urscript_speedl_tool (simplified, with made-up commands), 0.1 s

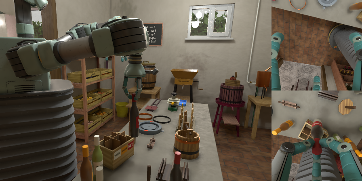R -2 204 797, 0 100 1, -56 1 -83, 13, tips 0 -14 146, 13 7 146, -14 8 146. L -120 62 1280, 0 100 0, 41 0 -91, 142, tips 0 82 147, 71 -41 147, -71 -41 147. Base. Camera 536, 0 22 98, 100 -2 0

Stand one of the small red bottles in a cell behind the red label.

right: speedl(in_tool([-0.205, -0.050, -0.006, 0.00, 0.00, 0.00]), a=5)
right: rq_move(232)
right: set_thumb([0.000, 0.000, 0.000])
right: set_index([0.000, 0.000, 0.000])
right: set_middle([0.000, 0.000, 0.000])
left: speedl(in_tool([0.000, 0.000, 0.000, 0.00, 0.00, 0.00]), a=5)
left: rq_move(0)
left: set_thumb([0.000, 0.000, 0.000])
left: set_index([0.000, 0.000, 0.000])
left: set_middle([0.000, 0.000, 0.000])
set_base([0.000, 0.000, 0.00])
